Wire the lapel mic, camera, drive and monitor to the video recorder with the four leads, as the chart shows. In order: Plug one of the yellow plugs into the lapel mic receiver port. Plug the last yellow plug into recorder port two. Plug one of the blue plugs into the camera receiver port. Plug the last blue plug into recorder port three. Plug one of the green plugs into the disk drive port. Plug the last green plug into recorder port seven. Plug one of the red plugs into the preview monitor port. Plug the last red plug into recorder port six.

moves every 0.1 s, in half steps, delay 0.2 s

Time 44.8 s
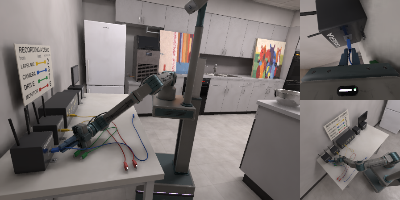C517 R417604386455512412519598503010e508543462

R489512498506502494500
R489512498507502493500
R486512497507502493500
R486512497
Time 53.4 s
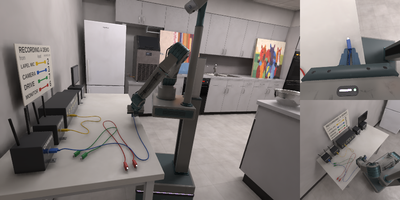C517 R481612510484575565597500524010e540496470

R430438496491476523500
R407462494487468528500
R397484494482464531500
R396498492478462532500
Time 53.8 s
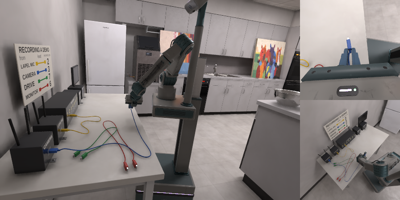C517 R472596509471576559594510533010e547485477

R401500492475462531500
R406500493474462529500
R411500492473462528500
R417500490469462525500e432534481
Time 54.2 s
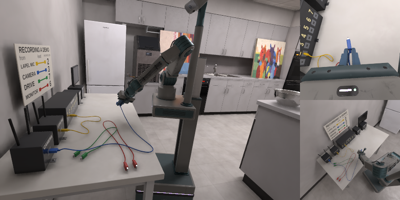C517 R451594507442573536577536552010e546489474

R421500493467462522500e412532487
R429500494467462519500
R435500495465462516500
R441500498464464514500e364530523
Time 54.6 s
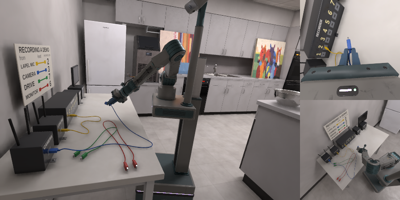C517 R433594505424564502553561559010e532495471

R445498500462464511500e362536531
R451498502461464509500e365540542
R456498503461464507500e369540556
R463498506461466502500e381542563
